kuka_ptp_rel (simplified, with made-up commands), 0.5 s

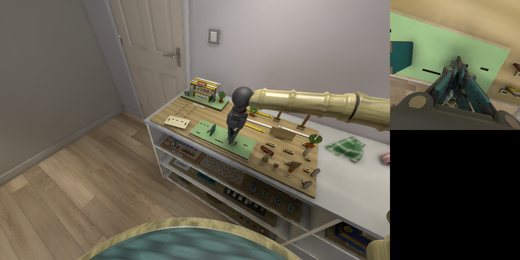R joints 100 40 76 111 94 79 94, 683 -99 77, 1 1 -100, -41 -91 -1, 5. Torso joints 577. Base. Head 9 44. Camera 129 12 630, 71 11 -69, 15 -99 0

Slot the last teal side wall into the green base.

PTP_REL {A1 -0.18, A2 -0.07, A3 -0.18, A4 -0.04, A5 -0.23, A6 -0.23, A7 0.05}
GRIP(0.0)
